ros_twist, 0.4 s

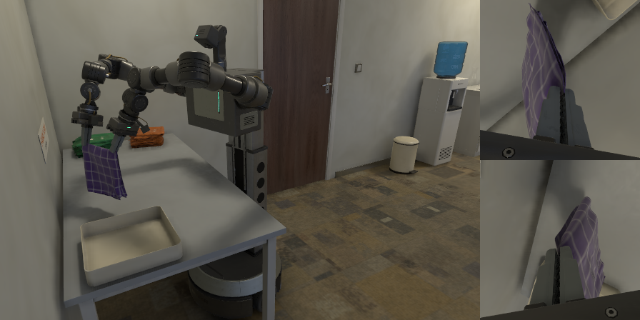R 649 -168 1067, 32 11 -94, -91 -23 -34, 3. L 605 -2 1065, 41 -26 -87, 90 29 33, 3. Base. Camera 1080 1162 1454, -66 -67 -36, -71 71 -2

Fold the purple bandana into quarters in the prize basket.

right_twist: {linear: {x: -0.025, y: 0.041, z: -0.001}, angular: {x: 0.05, y: -0.14, z: -0.46}}
right_gripper: {position: 0.005}
left_twist: {linear: {x: 0.054, y: 0.040, z: 0.000}, angular: {x: 0.01, y: -0.12, z: -0.44}}
left_gripper: {position: 0.006}
cmd_vel: {linear: {x: 0.000, y: 0.000}, angular: {z: 0.000}}
